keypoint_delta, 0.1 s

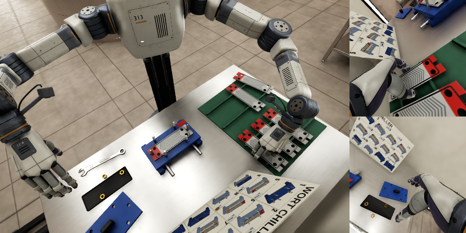R -345 452 168, 0 100 0, 60 0 -80, 96, tips 15 -12 123, 21 106 124, 4 106 125, -13 107 122, -28 104 102. L 280 720 320, 0 100 0, 78 0 62, 56, tips 15 -11 124, 24 -81 125, 6 -82 125, -10 -41 65, -21 -39 59. Base. Camera 745, -9 82 57, 99 10 0

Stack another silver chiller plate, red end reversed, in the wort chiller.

R500500500 L500494500487499490513499510t500492499i499505499m500504499r500500498l501500498 B500500500
